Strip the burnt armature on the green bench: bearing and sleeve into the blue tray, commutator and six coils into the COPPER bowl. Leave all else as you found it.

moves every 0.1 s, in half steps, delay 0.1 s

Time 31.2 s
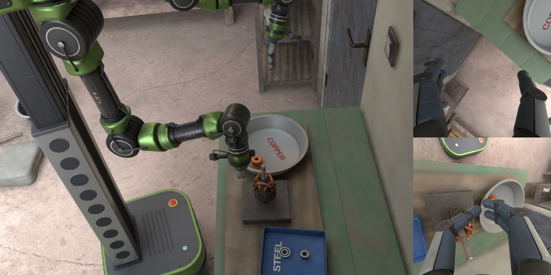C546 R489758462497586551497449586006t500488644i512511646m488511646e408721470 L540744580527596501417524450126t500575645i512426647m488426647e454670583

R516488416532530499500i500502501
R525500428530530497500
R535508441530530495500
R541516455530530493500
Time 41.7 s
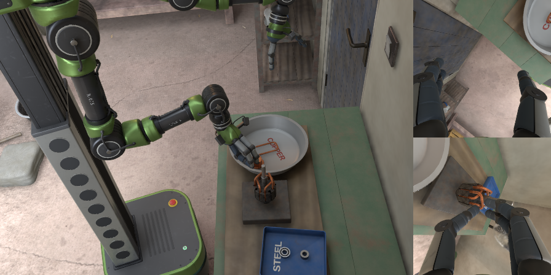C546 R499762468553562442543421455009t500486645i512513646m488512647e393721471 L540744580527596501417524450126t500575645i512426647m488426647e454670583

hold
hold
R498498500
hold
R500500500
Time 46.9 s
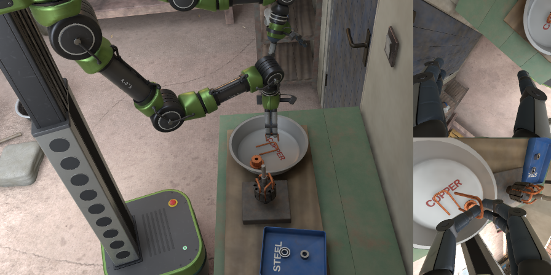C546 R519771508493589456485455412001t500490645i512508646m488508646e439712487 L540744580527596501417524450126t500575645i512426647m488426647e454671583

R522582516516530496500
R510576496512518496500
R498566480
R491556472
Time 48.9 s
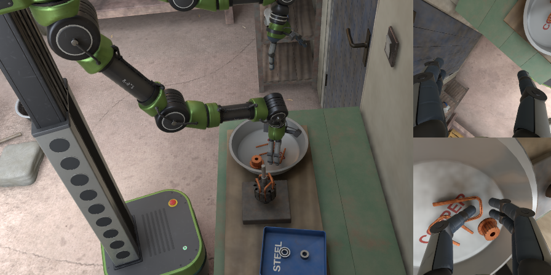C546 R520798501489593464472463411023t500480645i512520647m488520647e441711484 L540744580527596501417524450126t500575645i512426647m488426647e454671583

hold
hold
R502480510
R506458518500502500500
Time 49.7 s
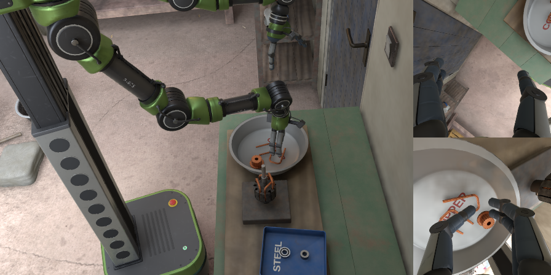C546 R523784501484591462464458416019t500481645i512517647m488517647e444710485 L540744580527596501417524450126t500575645i512426647m488426647e454671583

R525422440482542510500t500504501i500495500m500496500
R521428432482544512500t500501500i500498500m500498500
R515434426482542512500t500505498i500495498m500495498
R511440424482542514500t500502499i500498499m500498499
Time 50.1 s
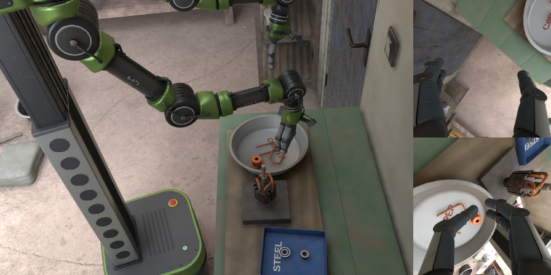C546 R528771490468585458448447433011t500485645i512513647m488513646e451706483 L540744580527596501417524450126t500575645i512426647m488426647e454671583

R503448424484542514500t500501500i500499500m500499500
R499454424486542516500i500501501m500501501
R493462428486542518500t500500501
R489470432488542518500
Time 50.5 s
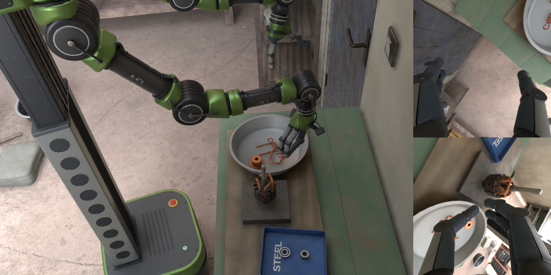C546 R528763476450577462438437453010t500486645i512512647m488513647e459701479 L540744580527596501417524450126t500575645i512426647m488426647e454671583

R485480438488542518500
R481488442490542518500
R477496450492540520500
R475502458494538518500
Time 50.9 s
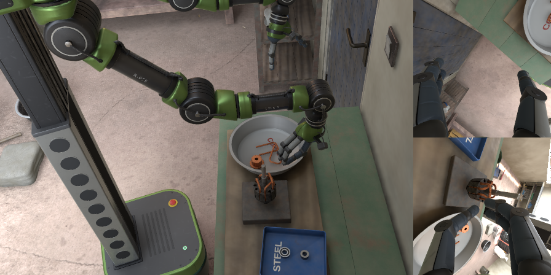C546 R525760466432568473437427474009t500486646i512513647m488513647e465696474 L540744580527596501417524450126t500575645i512426647m488426647e454671583

R475508468494530514500
R474512480496522510500
R476512488498514506500
R480508492
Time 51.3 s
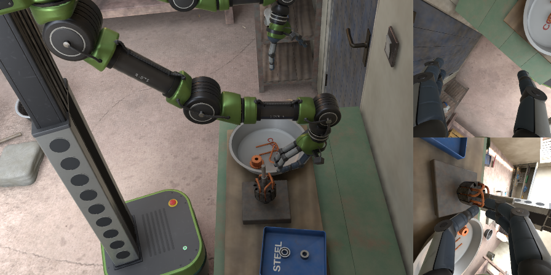C546 R521762461424562482439422486009t500486646i512513647m488513647e468693471 L540744580527596501417524450126t500575645i512426647m488426647e454671583

R486504496
hold
hold
hold
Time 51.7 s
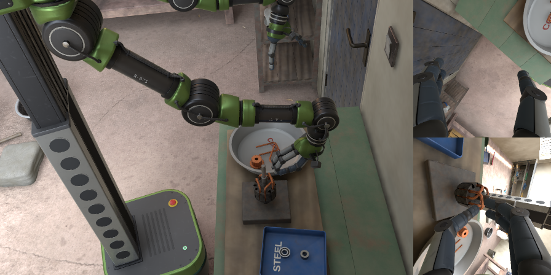C546 R520763460423562483439422486009t500486646i512513647m488513647e467694470 L540744580527596501417524450126t500575645i512426647m488426647e454671583

R484506498
R474512496
R468516495
R470514495
R474514496
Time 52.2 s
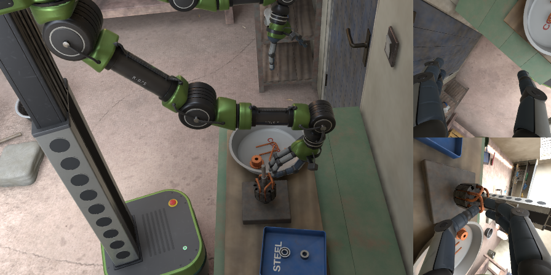C546 R516765460424562483439422486009t500486646i512513647m488513647e462698470 L540744580527596501417524450126t500575645i512426647m488426647e454671583

R478512498
R486508500
Rt500504500i500495500m500496500
R492502500t500505500m500496500
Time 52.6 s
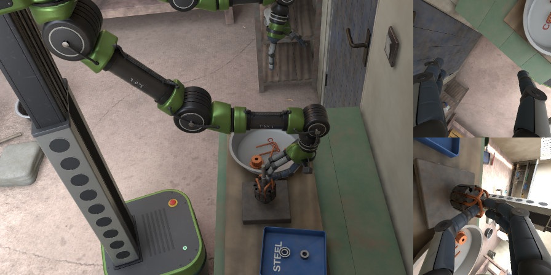C546 R513768459424562483439422486009t500487645i512512647m488512646e460700470 L540744580527596501417524450126t500575645i512426647m488426647e454671583

Rt500502500i500495500m500495500
Rt500499500i500494500m500495500
Rt500504498i500496498m500497499
Rt500513494i500491495m500492496
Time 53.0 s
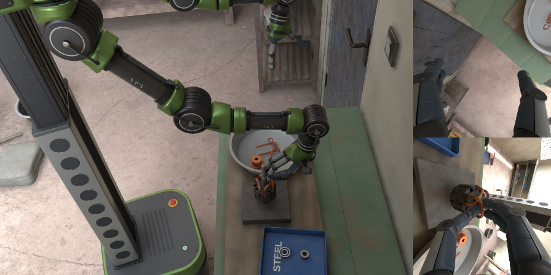C546 R513768459424562483439422486003t500488646i512508648m488508647e460700470 L540744580527596501417524450126t500575645i512426647m488426647e454671583

Rt500521490i500486493m500487493
Rt500523488i500484492m500485492
hold
R496490500t500521489
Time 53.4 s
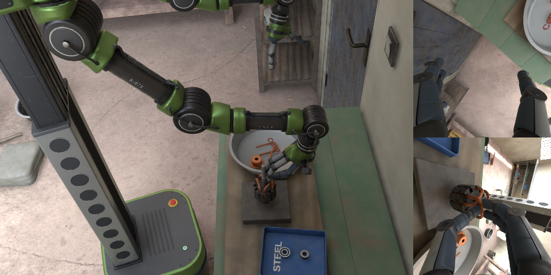C546 R513768459423562483439422486000t500491645i512507646m488507646e460700470 L540745580527596501417524450126t500575645i512426647m488426647e454671583

R496482500
R496474500
R496466500
R494458502t500515493i500489495m500490495
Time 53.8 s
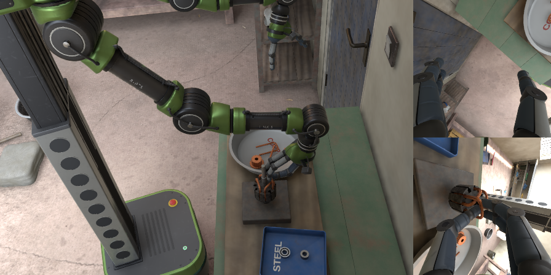C546 R513766459424562483439422486000t500491644i512507646m488507646e459701470 L540744580527596501417524450126t500575645i512426647m488426647e454671583

R496450502t500514493
R502446504500498502500i500489495
R506452504
R506466504
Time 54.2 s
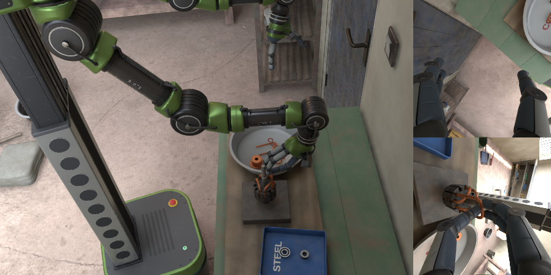C546 R513757459423562483440422486000t500491644i512508646m488508646e459701470 L540744580527596501417524450126t500575645i512426647m488426647e454671583

R502482502
hold
hold
hold
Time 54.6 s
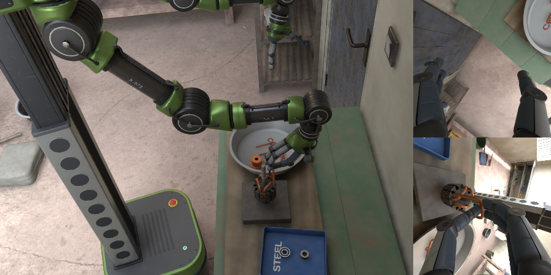C546 R514755459423562482440421486000t500491644i512508646m488508646e459701470 L540744580527596501417524450126t500575645i512426647m488426647e454671583

R510488514500494496500t500512495i500490496m500491496
R523480530502486490500t500510496i500491496m500492497
R531478547504474484500t500509496i500492496
R529486559506468480500t500509497i500492497m500493498
R523498568508462478500t500508497i500493497m500493497
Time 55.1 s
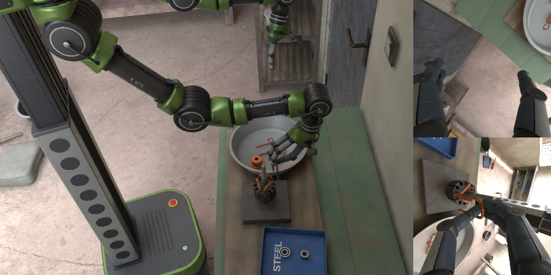C546 R518752464429567476437425478001t500490645i512508646m488508646e459701474 L540744580527596501417524450126t500575645i512426647m488426647e454671583

R521508576510462478500
R516518582510460478500
R516526586512462478500t500508497m500494497
R510538590514462480500i500493497
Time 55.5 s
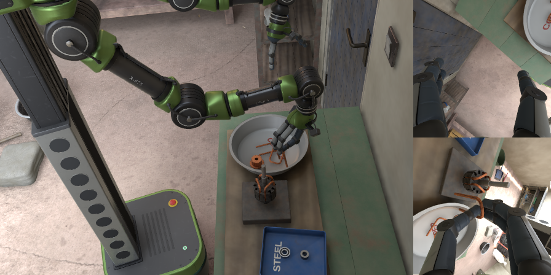C546 R523754477446577465435436459001t500490645i512508646m488508646e454704480 L540744580527596501417524450126t500575645i512426647m488426647e454671583

R508544590516462480500m500494498
R502552586516460482500
R498558582516460484500
R495564572518460484500t500510496i500492497m500492497
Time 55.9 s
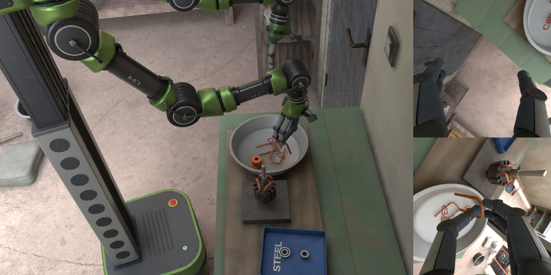C546 R525763493464585462441448438001t500490645i512508646m488509646e449707484 L540744580527596501417524450126t500575645i512426647m488426647e454671583

R491570562518462486500t500511495i500491496m500491496
R487576546518466488500
R483580530514472490500
R482574506510482494500t500510496
